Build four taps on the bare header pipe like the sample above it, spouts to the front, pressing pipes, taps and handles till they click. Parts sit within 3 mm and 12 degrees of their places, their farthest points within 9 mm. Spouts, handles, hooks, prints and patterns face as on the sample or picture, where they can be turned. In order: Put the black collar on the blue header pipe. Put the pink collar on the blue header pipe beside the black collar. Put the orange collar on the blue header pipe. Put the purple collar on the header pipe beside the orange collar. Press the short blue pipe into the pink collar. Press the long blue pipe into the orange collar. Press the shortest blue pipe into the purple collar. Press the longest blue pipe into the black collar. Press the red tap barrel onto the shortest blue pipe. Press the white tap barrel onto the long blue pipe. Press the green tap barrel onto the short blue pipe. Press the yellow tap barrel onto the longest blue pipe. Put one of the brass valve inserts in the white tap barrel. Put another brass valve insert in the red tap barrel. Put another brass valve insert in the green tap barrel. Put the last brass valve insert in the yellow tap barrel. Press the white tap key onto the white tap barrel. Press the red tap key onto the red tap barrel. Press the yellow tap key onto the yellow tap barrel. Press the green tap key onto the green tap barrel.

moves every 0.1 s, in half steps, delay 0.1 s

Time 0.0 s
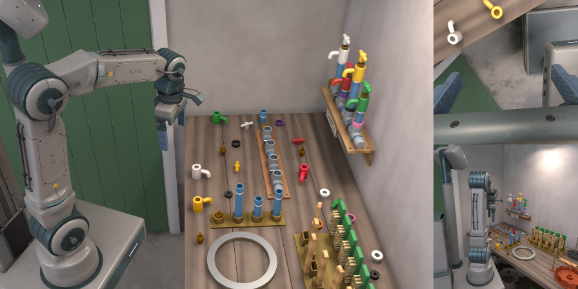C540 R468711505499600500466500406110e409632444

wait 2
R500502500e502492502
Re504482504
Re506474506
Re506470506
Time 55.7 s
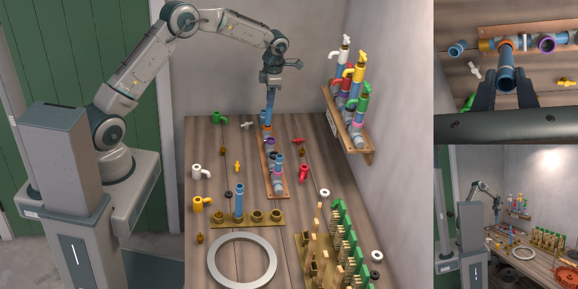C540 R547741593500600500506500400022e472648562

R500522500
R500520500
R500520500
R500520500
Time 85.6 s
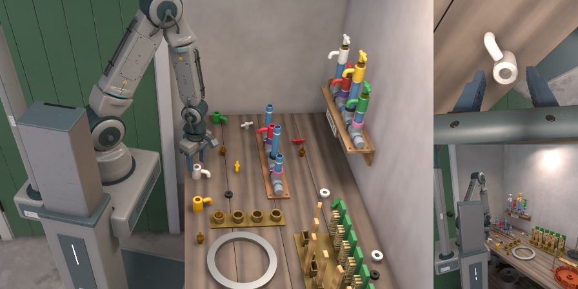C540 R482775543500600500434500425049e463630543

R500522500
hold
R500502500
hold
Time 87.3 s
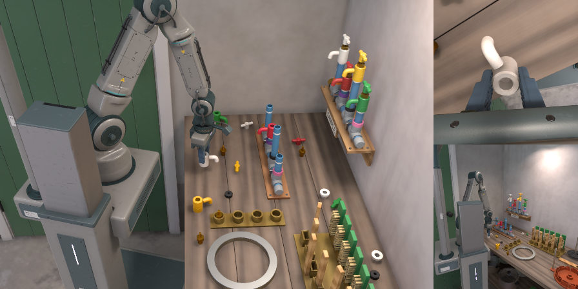C540 R489768548500600500470500405030e458628546

R541464526500436498500
R539466526500436500500
R537468526500438500500
R537470526500438500500
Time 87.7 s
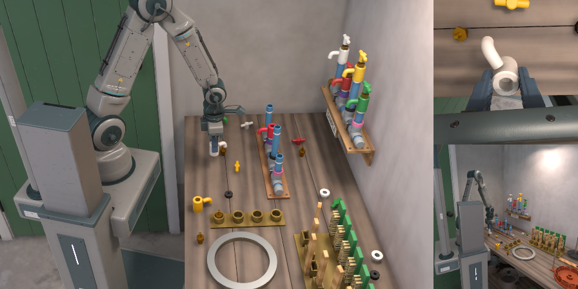C540 R498761554500600500517500402030e455626544

R535470526500436500500
R535470526500436500500
R535472526500438500500
R535474528500438500500
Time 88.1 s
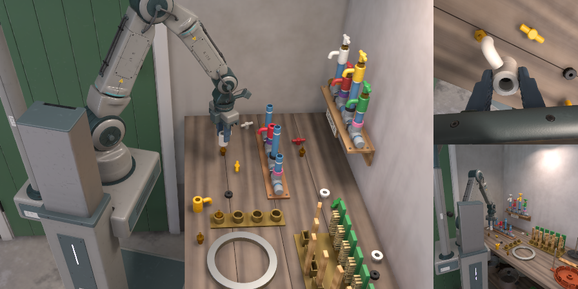C540 R506754559500600500561500421030e456626541

R535474528500436500500
R535474528500436498500
R532474530500438498500
R532476532500438500500
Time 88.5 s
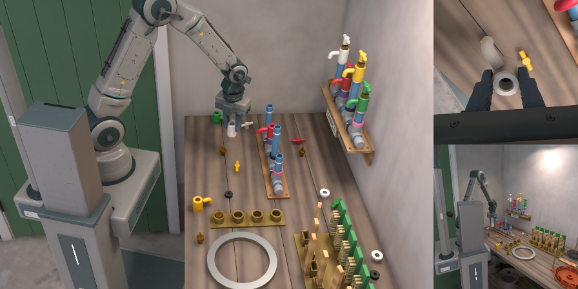C540 R513749565500600500590500457030e458626539

R534478532500436500500
R534478530500436500500
R534478532500436500500
R536478532500436500500
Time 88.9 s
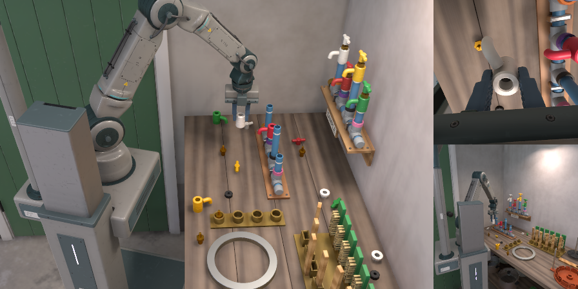C540 R520744572500600500600500503030e462628538

R538480534500438498500
R540478534500438498500
R540478534500436500500
R542478534500436500500
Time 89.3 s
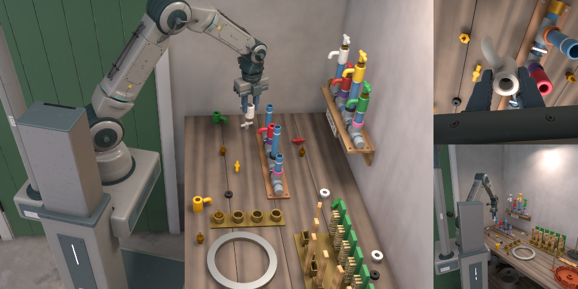C540 R529739579500600500587500549030e467631538

R544480536500438500500
R546478539500438500500
R548480539500440498500
R540486532500450498500
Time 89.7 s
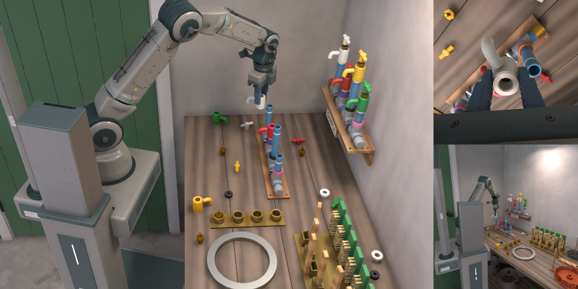C540 R539734587500600500556500583030e475637539

R529494526500464500500
R515498515500482500500
hold
hold
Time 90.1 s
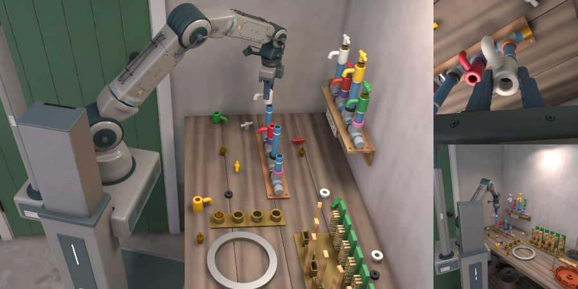C540 R544733592500600500536500593030e480642541

hold
R510512503500500500500
R518524505
R514528503
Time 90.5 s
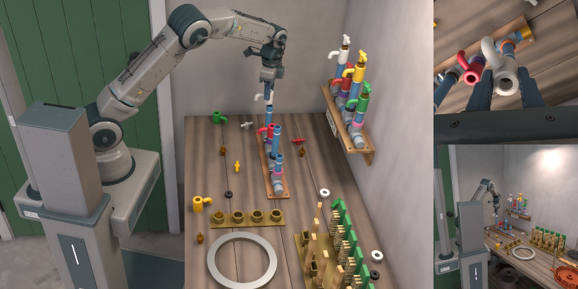C540 R545735592500600500536500593030e480643541

R504524500
R498522500
R500524500
R500526500
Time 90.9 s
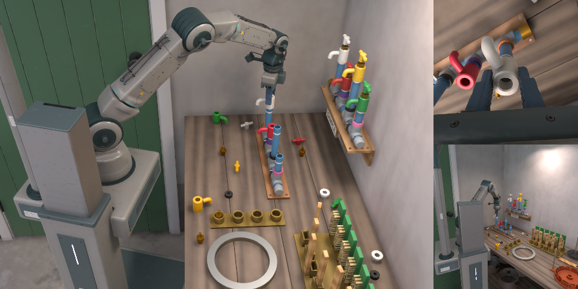C540 R546740592501600500536500593030e483646542

R500530500
R498534500
R498536500
R498536500
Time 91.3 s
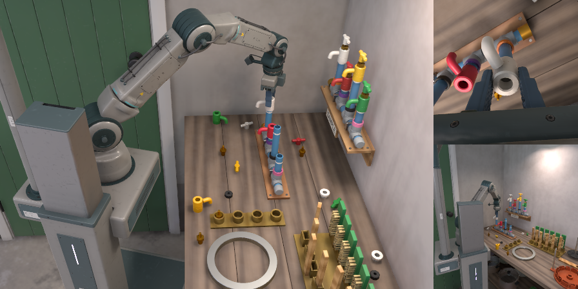C540 R546742592501600501536499593030e483647543

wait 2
R498540500
R498544500
R500546500
R498544500
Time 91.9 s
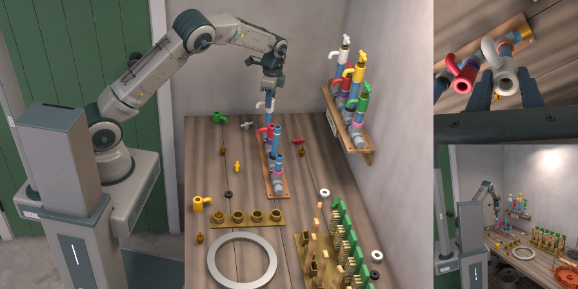C540 R547743592501600500536499593030e484648543

R498546500
hold
hold
R498524500
R498506500
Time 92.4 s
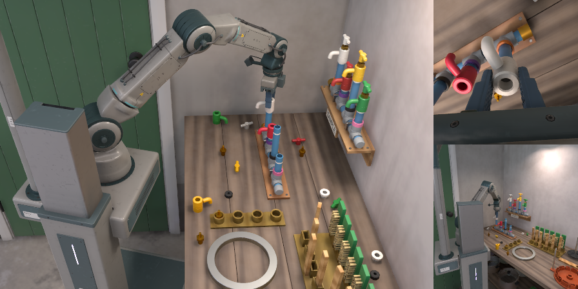C540 R547743592501600500536499593030e484647543

R498500500
R498500500500500502514
hold
hold
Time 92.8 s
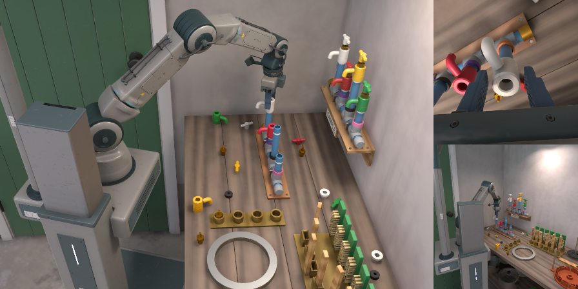C540 R546743592500600500536500593044e484647543

hold
R500498500
R500486500
R498472500
R494462502
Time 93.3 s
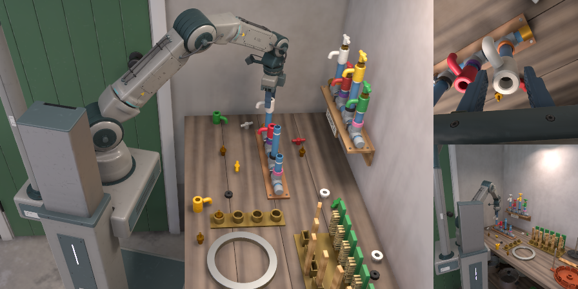C540 R546740592500600500536500593044e483646542

R484462507
R457478522502508504500
R432498534504516508505
R422514540505524512500
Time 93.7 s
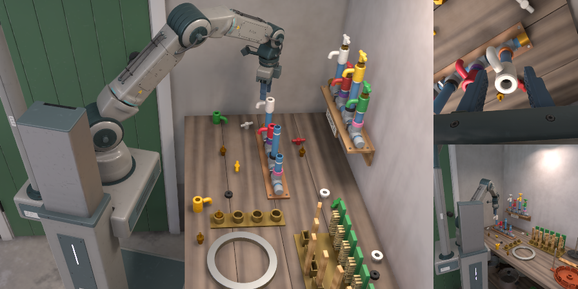C540 R540735596498600501540500592046e480643542

R426520542507528514500
R432528542509530517500
R437532545511532517500
R445538545511532515500
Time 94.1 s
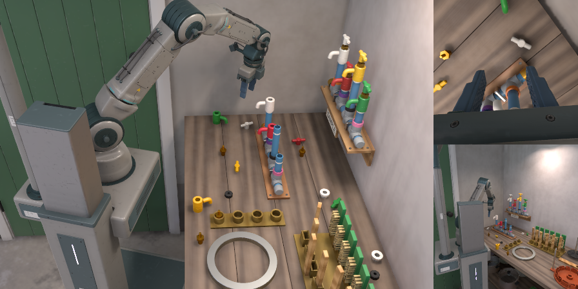C540 R524740605489599508558500581049e476641544

R451542545511530513500
R452546543511530513500
R450548541513530513500
R446552541515530511500
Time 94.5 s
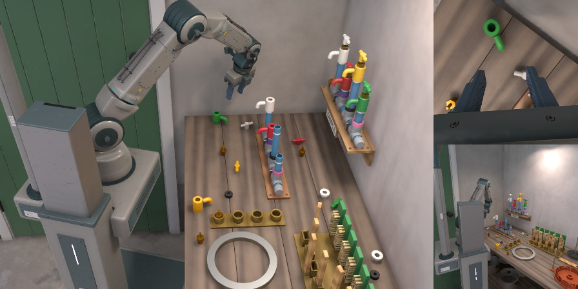C540 R512750616482596522577500564049e477643547

R442558539514530509500
R444566533510522507500
R453570525508512504500
R471560512504506502500
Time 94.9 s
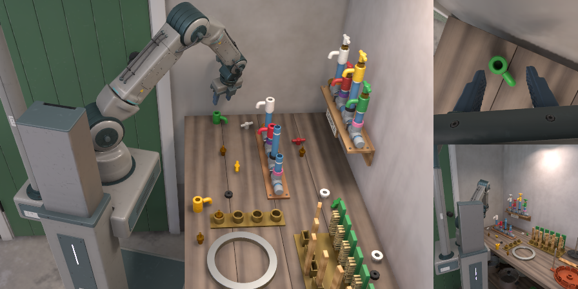C540 R502762622482593531586500551049e479646550

R488540505
R496518502
hold
hold
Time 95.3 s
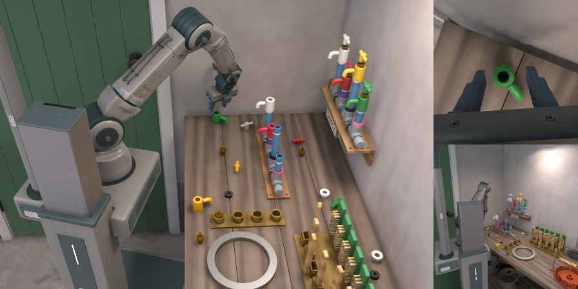C540 R499769624482593533587500549049e481650552

R496516496
R492532494
R494542496
R498540498
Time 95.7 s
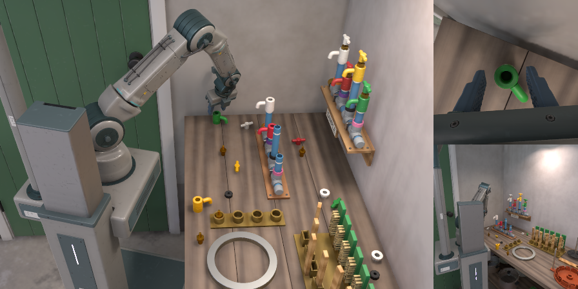C540 R498775623482593533587500549049e483653553

R500534500
R502522500
R500510500
hold
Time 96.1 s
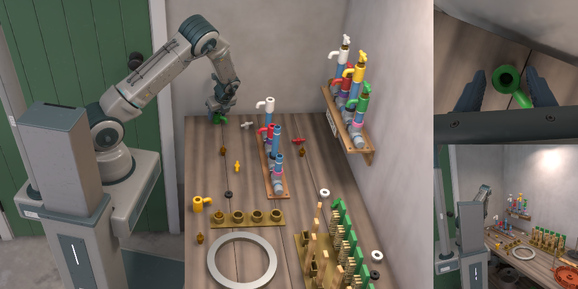C540 R498780623482593532587500549049e485657554

hold
R500500500500500500460
R500500500500500500460
R500500500500500500460
hold
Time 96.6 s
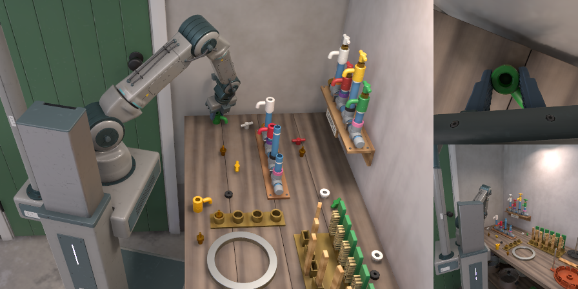C540 R498780623482593533587500549031e486657554

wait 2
R500484498500502500500
R502466494500508500500
R513444477500524500500
R526432455500542500500
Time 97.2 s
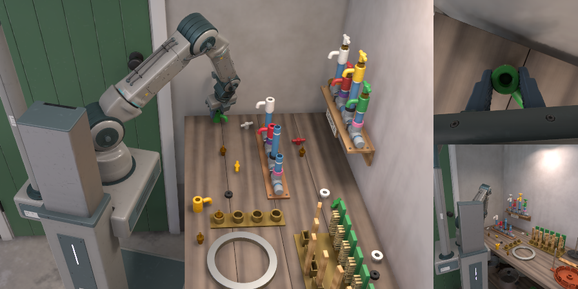C540 R499776622483593533589500545030e483651551

R540432432500554500500
R547442418500558500500
R551450417500562502500
R550450419500564502500
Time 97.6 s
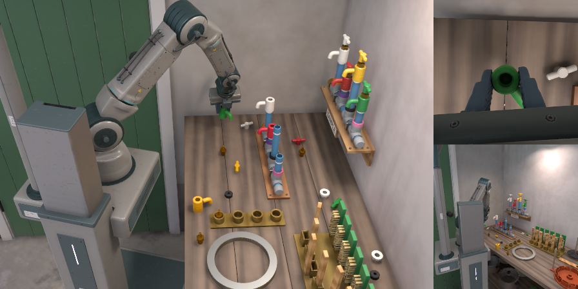C540 R507762607498593537600500506030e474637540

R552450423500564500500
R552448429500564498500
R552446433500564500500
R552444437500564500500
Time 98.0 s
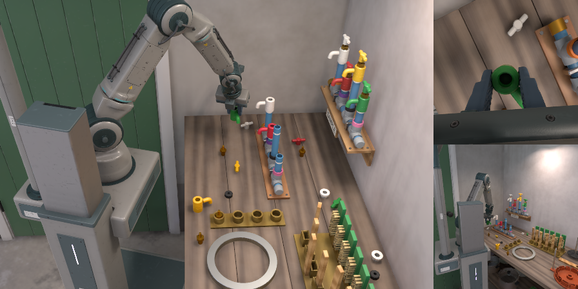C540 R517752592513593535594500465030e466630536

R553442439498564500500
R553442441498564500500
R553442439500564500500
R552446435500564500500
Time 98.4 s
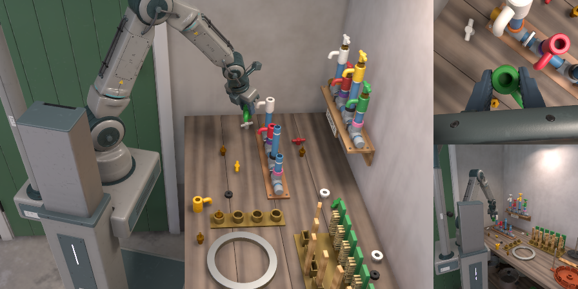C540 R528740579528593525567500425030e454624538

R552452431498564500500
R554456427498564500500
R555466417500564500500
R551480407500564500500
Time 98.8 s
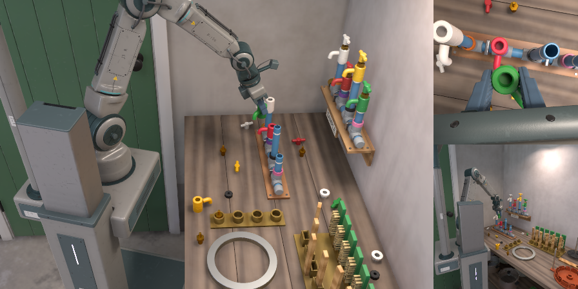C540 R541728562536593507519500402030e449623544

R547498400500564500500
R545518402498562498500
R537544418498556498500
R525562439500548500500e549550549
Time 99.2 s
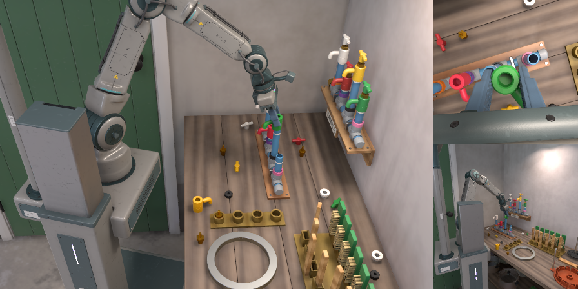C540 R549728543536593492478500402030e453627548

R514558465500536500500e538544542
R505542486500522500500
R498522496
R498508500500502500500
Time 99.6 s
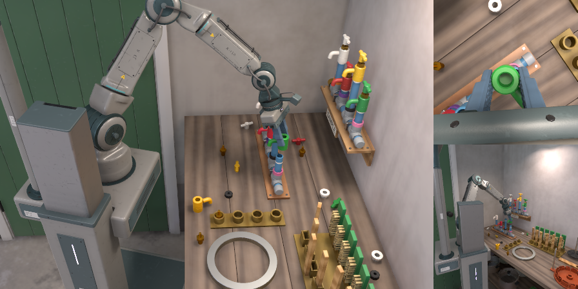C540 R553740534533593482451500413030e462636557

hold
hold
R494510492
R489522483
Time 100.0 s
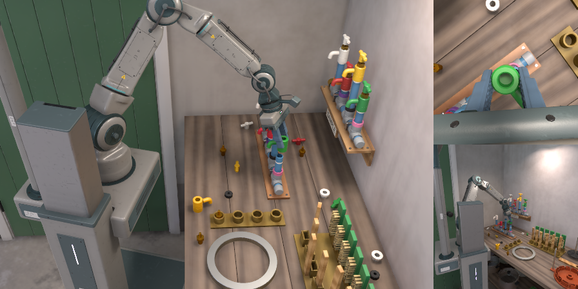C540 R553741534533593482451500413030e462637557

R491526485
R496524494
R500522500
R500522500
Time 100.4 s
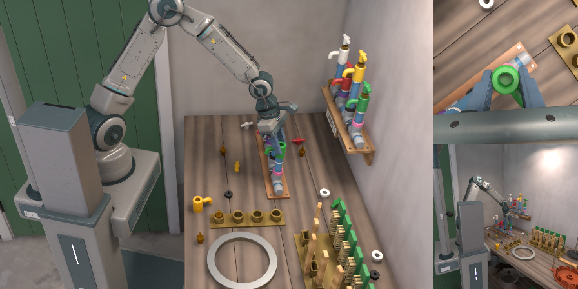C540 R551746532533593482451500413030e464637556

R500524500
R500530500
R502532500
R502534500
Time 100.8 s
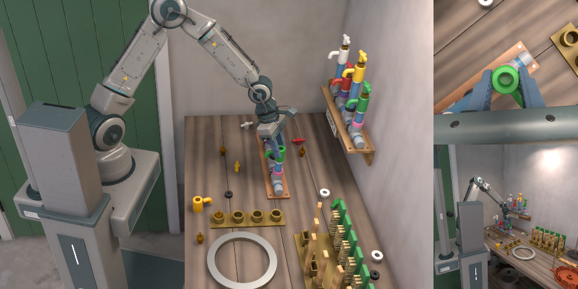C540 R551749532533593482451500413030e466639557

R502536500
hold
hold
R502514500
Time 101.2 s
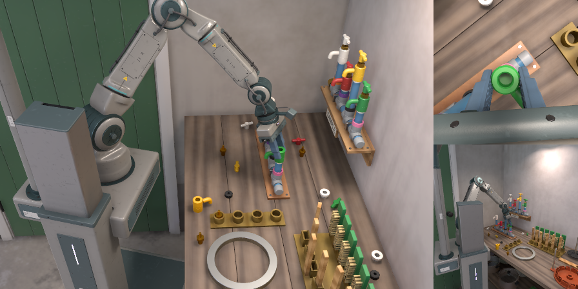C540 R551750532534592482451500413030e466639557

R500502502
R500500502
R500500500500500500514
hold
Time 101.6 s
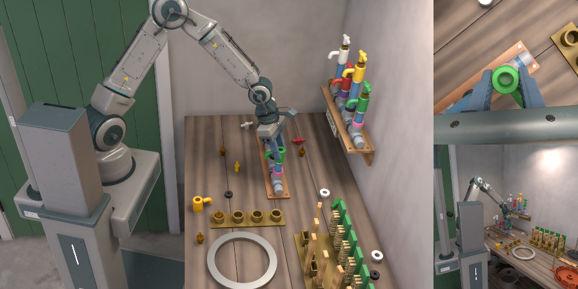C540 R551750532533593481451500413032e466639557

hold
R500498500
hold
hold
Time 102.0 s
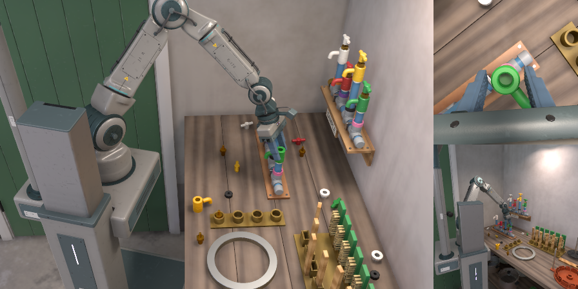C540 R551750532533593481451500413044e466639557

hold
Re502496492
Re505490478
Re508486466
Re510486460
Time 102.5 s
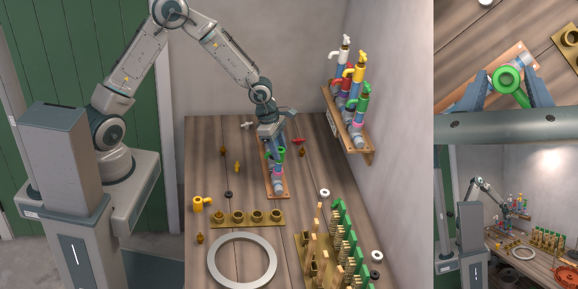C540 R551750532533593481451500413044e466638555

Re510486460
Re510488462
Re508490462
Re508492462
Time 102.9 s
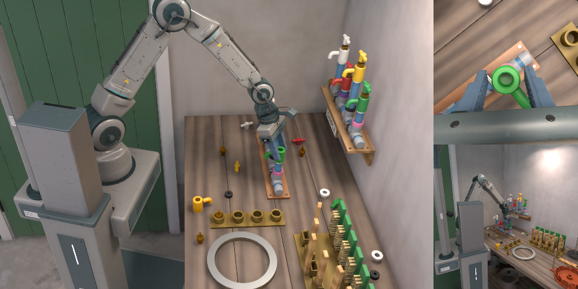C540 R551750532533593481451500413044e468634545

Re508494468
hold
R500500502
hold
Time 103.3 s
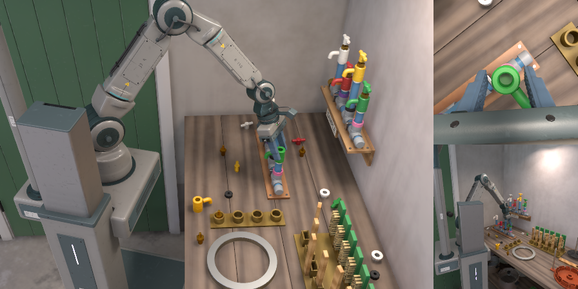C540 R551750532533593481451500413044e469634541

hold
R500484498
R498466498500502500500
R492446496502508500500
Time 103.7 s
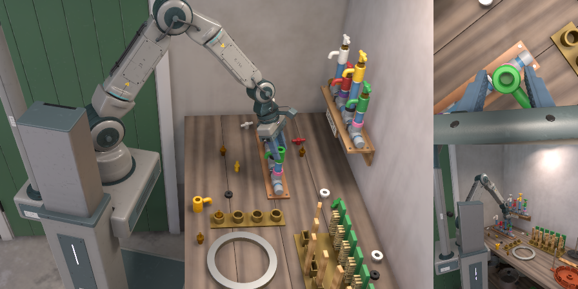C540 R551748532533593481451500413044e467632540

R480438493502518502500
R451452479502534504500
R422474470504548506505
R406504463506558506500
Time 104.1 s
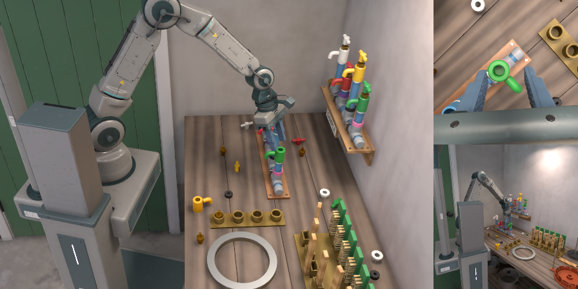C540 R546738530529593478439500420044e461628539

R406526463508564506500
R412538465508566506500
R416542467508566504500
R418546467508566504500
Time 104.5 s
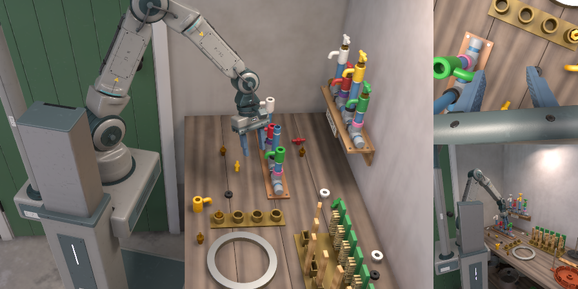C540 R526741522513595474410500455049e454625540

R422546470510566503500e508502496
R424546470510564503500
R424548468510564501500
R422550470508564498500
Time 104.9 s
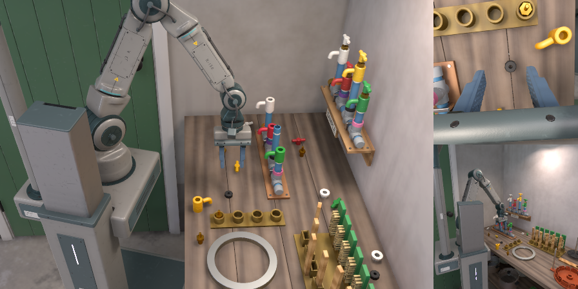C540 R509751516499597477400500503049e455625540

R422552468508564498500
R422556466508562498500
R426556464508556496500
R445546475506540496500
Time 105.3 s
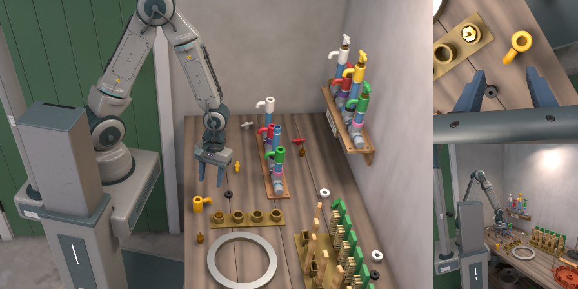C540 R490764508491599486415500553049e463628535

R467532484502524498500
R486516493500512500500
hold
hold
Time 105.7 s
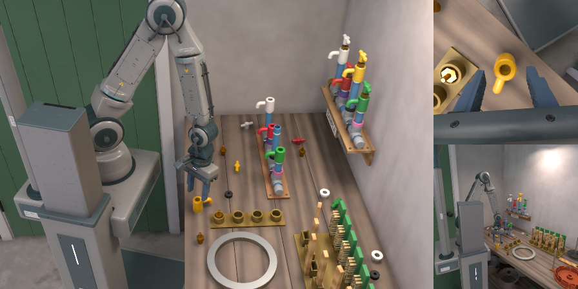C540 R484770505490599489425500567049e467629532

hold
R502516500
R502532500502498498500
R502540500
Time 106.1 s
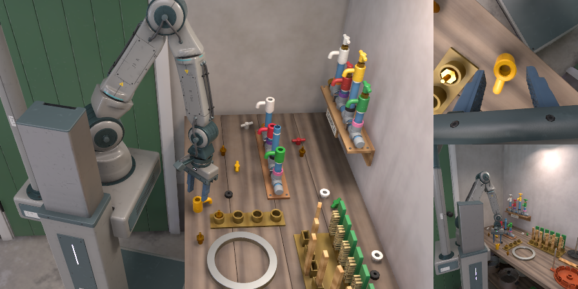C540 R484771505490599490425500567049e468630531

R500538500
R500532500
R500522500
R500510500500500500500
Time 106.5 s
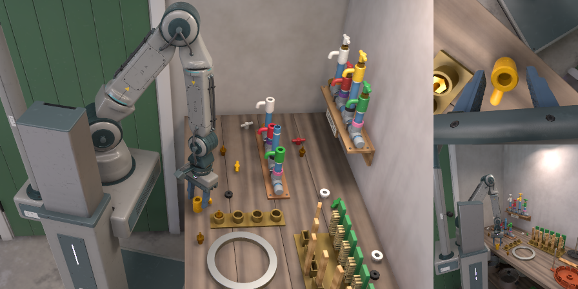C540 R484779505491599490425500566049e476635527

hold
hold
R502498500500500500460
R500500500500500500460
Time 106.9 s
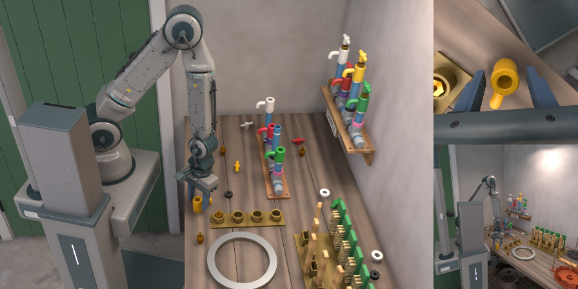C540 R484780505491599490425500566049e478636526

R500500500500500500460
R500500500500500500490
R500500500500500500490
R500500500500500500490
hold
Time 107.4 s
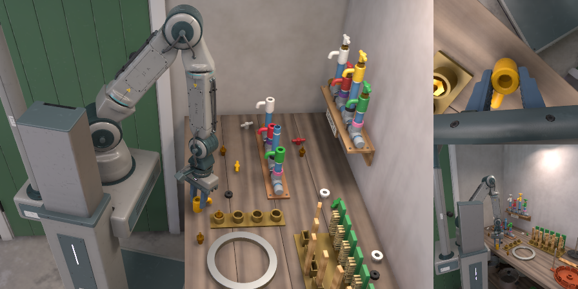C540 R484780505491599490425500566030e478636526

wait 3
R500484500500496500500
R504466502500488500500
R519446511500468500500
R537432520498450500500
